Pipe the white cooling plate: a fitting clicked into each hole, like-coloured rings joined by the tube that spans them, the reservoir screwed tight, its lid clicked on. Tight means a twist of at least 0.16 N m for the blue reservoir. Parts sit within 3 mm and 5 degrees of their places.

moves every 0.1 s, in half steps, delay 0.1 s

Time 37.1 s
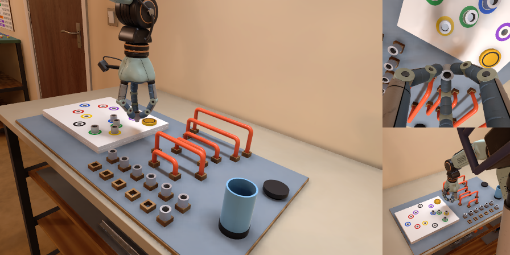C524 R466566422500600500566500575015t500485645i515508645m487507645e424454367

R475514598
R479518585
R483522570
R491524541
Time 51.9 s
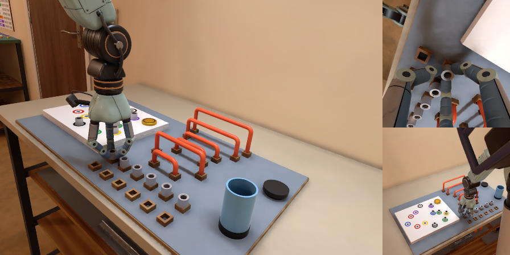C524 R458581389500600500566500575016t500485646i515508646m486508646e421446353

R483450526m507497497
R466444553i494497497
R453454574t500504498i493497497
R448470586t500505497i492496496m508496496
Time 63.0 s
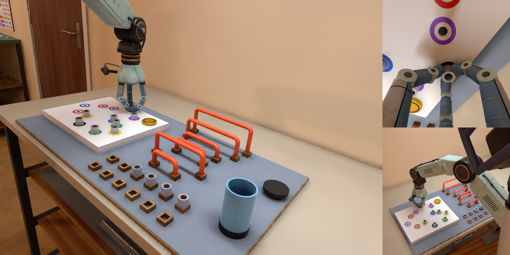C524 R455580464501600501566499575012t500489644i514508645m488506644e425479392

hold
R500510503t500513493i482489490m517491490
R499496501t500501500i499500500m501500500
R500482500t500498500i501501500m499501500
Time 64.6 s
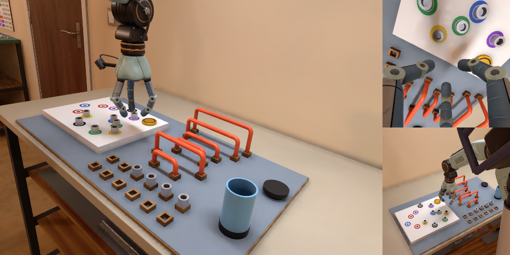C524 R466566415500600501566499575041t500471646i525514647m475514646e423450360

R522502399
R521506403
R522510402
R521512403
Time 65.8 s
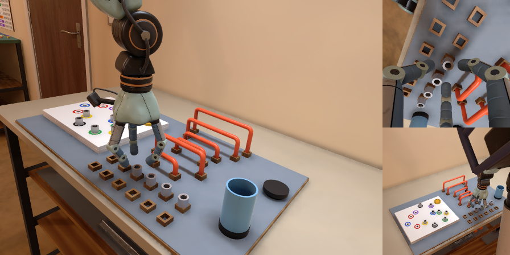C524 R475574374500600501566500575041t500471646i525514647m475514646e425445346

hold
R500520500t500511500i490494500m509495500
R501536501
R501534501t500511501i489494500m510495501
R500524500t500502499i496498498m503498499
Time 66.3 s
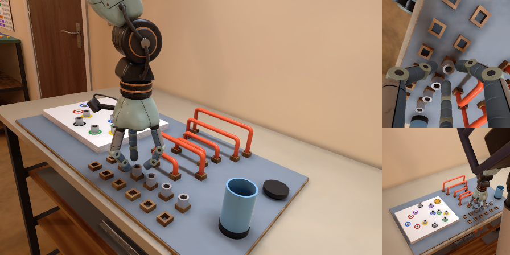C524 R475579374500600500566500575025t500480646i518510647m482510646e429448348

R500512500t500505498i492495496m507496497
R500504500t500507496i489494494m510494494
Rt500508497i489494495m510494495
Rt500505498i491496496m508496496
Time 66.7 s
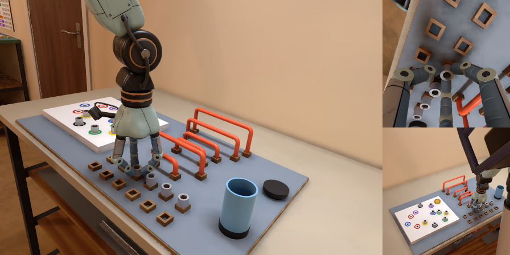C524 R475581374500600500566500575016t500485645i514507645m486508645e430448349

R500500500t500503499i493497497m506497497
R500498500
R500484500
R499468504
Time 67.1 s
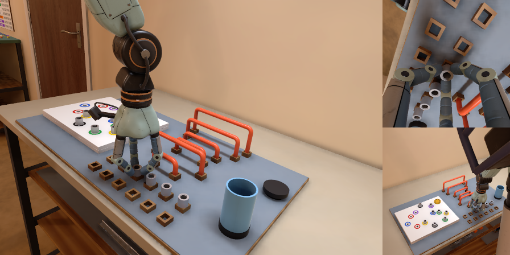C524 R475581374500600500566500575016t500484645i514507645m486507645e429448348

R486456526
R474452553
R465462574
R459474586
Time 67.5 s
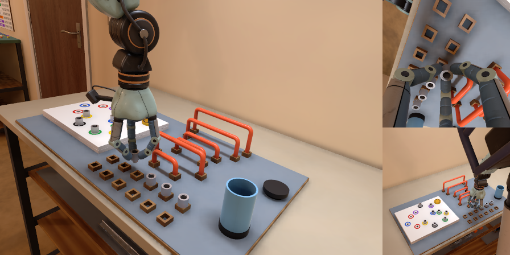C524 R471571382501600500566499575016t500484645i514507645m486507645e422445348

R458482590t500505498i492496497m508497497
R456486591t500506497i490495495m509497496
R456490591
R455492593m510496495
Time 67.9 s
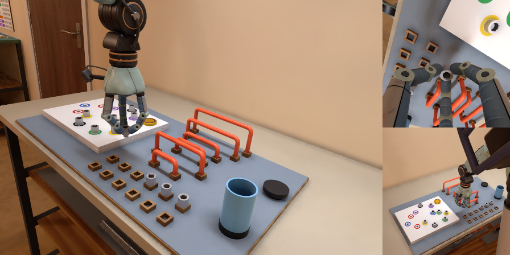C524 R462568402501600500566500575015t500485645i514507645m486508645e419446355

R455494593
R455496593
R455496593
R456498591t500504498i491496496m508496496
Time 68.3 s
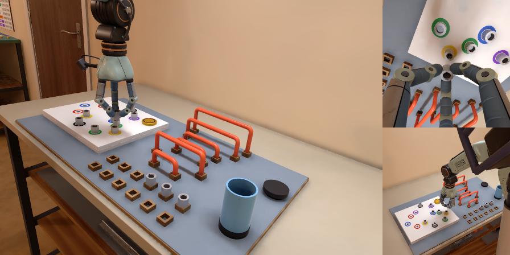C524 R452566422501600499566500575015t500485645i514507645m486508645e417450364

R455500593i492497497m507497497
R456502591t500503499
R456504591t500504498i491496496
R456506591t500503499i492497496m507498497
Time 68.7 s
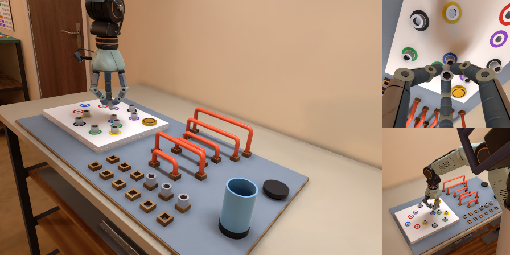C524 R442566442500600499566500575016t500484645i514507646m486508645e415457376

R458510590t500504498i491496495m508497496
R458514587i492497496m507498497
R463518576i491497496m508497497
R473522557t500505498i490496495m509496496
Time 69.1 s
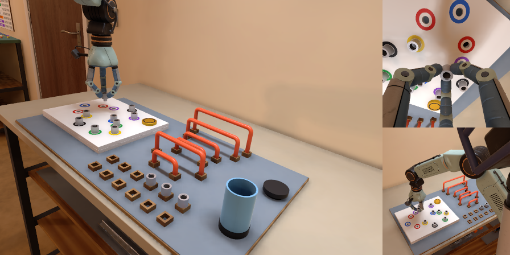C524 R432569462500600499566500575015t500485645i514507645m486508645e413468388

R484522534t500506498
R492520514i490495495m510496495
R500512503t500504498i492496496m508497496
Rt500502499i493497497m507498497
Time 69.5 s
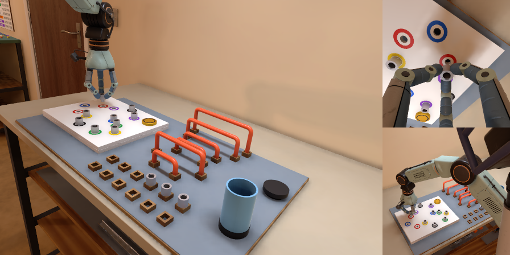C524 R429573468500600500566500575015t500485645i514507645m486508646e412472392

Rm506498497
hold
R500500500
R499508501
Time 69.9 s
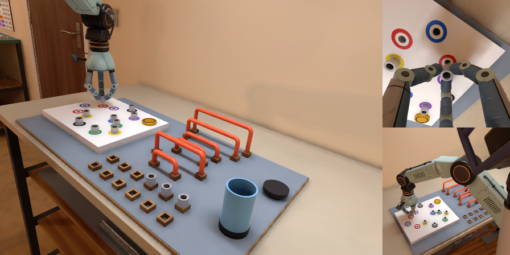C524 R429573468500600500566500575016t500484645i514507646m486508645e412472392

R497518503
R499524501
R500522500
R500514500
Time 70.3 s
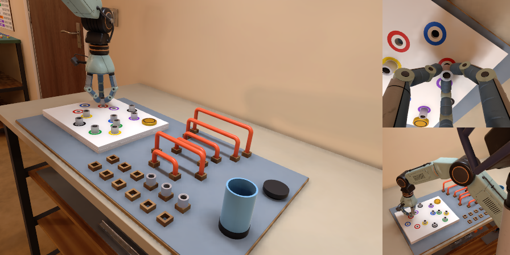C524 R429577468500600500566500575016t500484645i514507646m486508645e412474393

Ri493498497
hold
hold
R500504500t500508496i487494493m513494494
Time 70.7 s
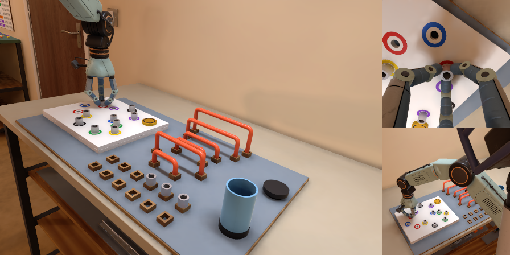C524 R429579468500600500566500575016t500484645i514508646m485508645e412474394

R500508500t500515492i479489486m521490487
R500514500t500517491i476487484m523488485
R500518500t500518490i474486481m526486482
R500522500t500520488i471485478m529485479
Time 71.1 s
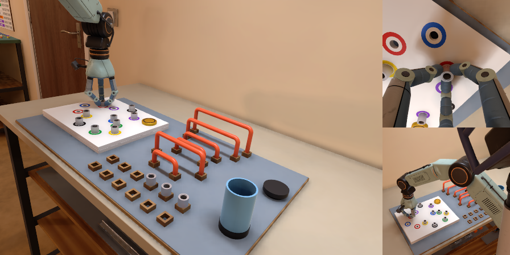C524 R429579469500600500566499575013t500486644i513507645m486508645e413475394

R500526500t500523486i469483475m531483476
R500526500i470483476
Rt500522486
Rm531483476
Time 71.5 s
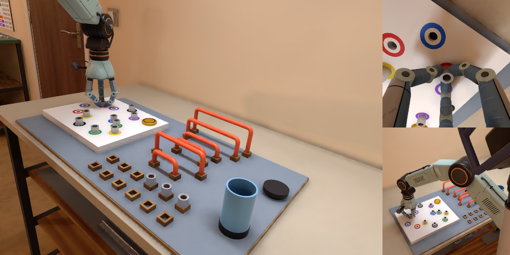C524 R429580469501600501566499575012t500487644i512506643m486507644e413475394

hold
R500520497t500517490i477487484m525486483
R500510497t500506497i491495496m509495496
R501494499t500499500i501500500m499500500
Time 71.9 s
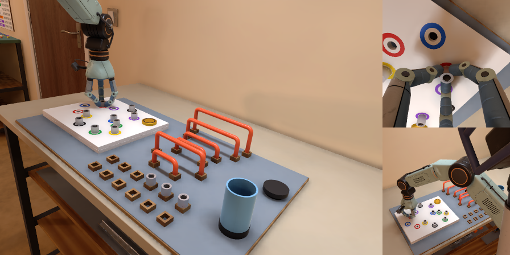C524 R429580469501600501566499575013t500487644i513506644m486508644e412475394

R501478499t500497500i502501500m498501500
R504462493t500495500i503502500m496502500
R516452466t500489501i508506500m492505500
R533456434t500489502i509507501m492505501
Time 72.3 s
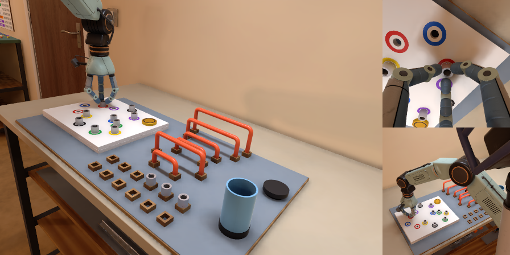C524 R430574467500600500566500575020t500482644i516508644m483509645e413470390

R545464416i508505502
R551476407t500496501m497502501
R551486404t500498501i502501501
R552490403m499501501
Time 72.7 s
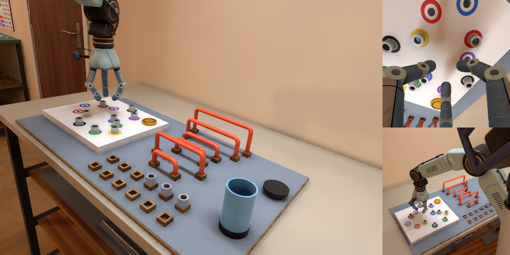C524 R440567448500600501566499575039t500472646i524514646m476513646e416458376

R552492403
R551494404
R551496401i500501500
R552498403
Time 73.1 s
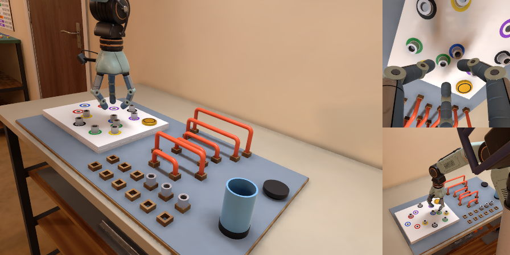C524 R451566427500600501566499575041t500471647i525514646m475514647e418450364

R553500401
R552502403
R552504403
R551504401
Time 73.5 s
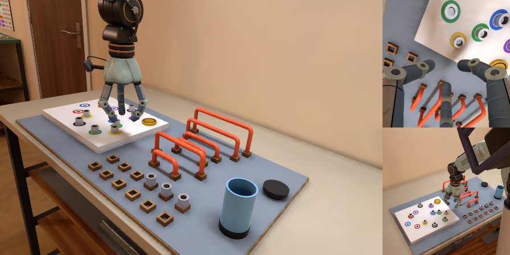C524 R463566406500600501566499575041t500471647i525515646m475514647e420446354

R551506401
R551508404
R552512403
R552514406
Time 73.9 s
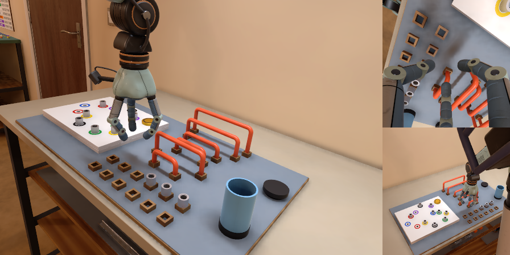C524 R474567384500600501566499575041t500471647i525515646m475514647e423444347

R547518417
R536522434
R522524460
R510522481
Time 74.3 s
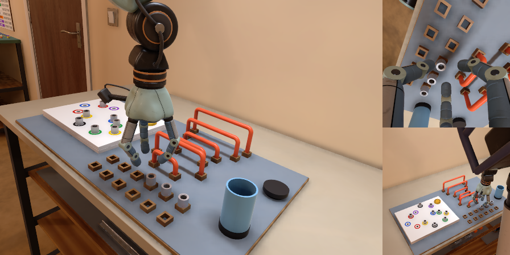C524 R483572368500600501566499575041t500471647i525515646m475514647e428446344

R504514493
hold
hold
hold
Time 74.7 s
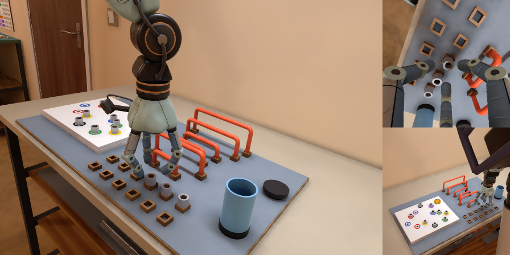C524 R484574366500600501566500575041t500471647i525515646m475514647e429447344

R499518501t500512500i490494500m510494500
R500536503
R501536501t500511500i490494500m510494500
R500526500t500504498i496497498m505497498
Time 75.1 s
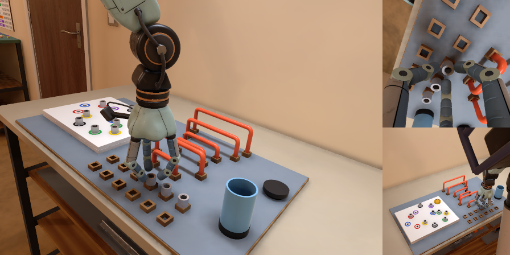C524 R484580366500600500566500575019t500483647i516509647m484509647e433449346

Rt500506497i493496496m508495496
R500504500t500507497i491495495m510495495
Rt500505498i493496497m507496496
Rm507497497
